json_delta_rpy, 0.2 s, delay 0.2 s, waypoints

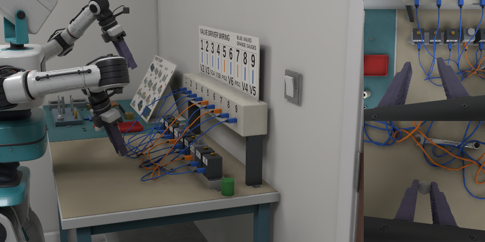R 384 11 73, 34 16 -93, 43 -90 0, 23. L 457 323 325, 43 4 -90, 22 -97 6, 50. Base. Camera 264 -1794 626, 18 95 -24, 98 -19 -2

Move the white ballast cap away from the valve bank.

{"right": {"position": {"x": -10.2, "y": 62.1, "z": -39.9}, "rotation": {"roll": 0.3, "pitch": -0.3, "yaw": 0.1}, "grip": 0.14}, "left": {"position": {"x": 0.1, "y": -0.2, "z": -0.2}, "rotation": {"roll": 0.0, "pitch": -0.5, "yaw": -0.3}}}
